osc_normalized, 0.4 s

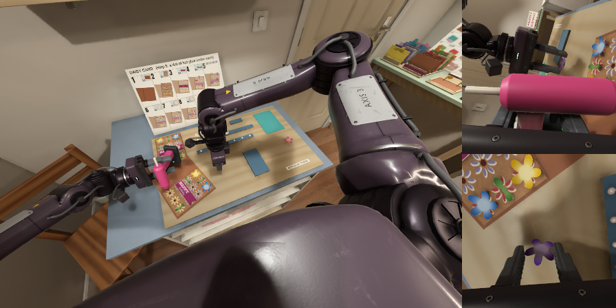R 447 -107 58, 0 0 -100, 98 -19 0, 38. L 469 65 125, 2 -99 -11, -18 11 -98, 48. Base. Head -23 55. Camera 123 -27 599, 53 -22 -82, -38 -92 0

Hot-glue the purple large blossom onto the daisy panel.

[0.000, 0.000, 0.000, 0.000, 0.000, 0.000, 0.38, -0.002, -0.003, -0.057, 0.004, -0.001, -0.007, 0.15, 0.000, 0.000, 0.000, 0.000, 0.000]
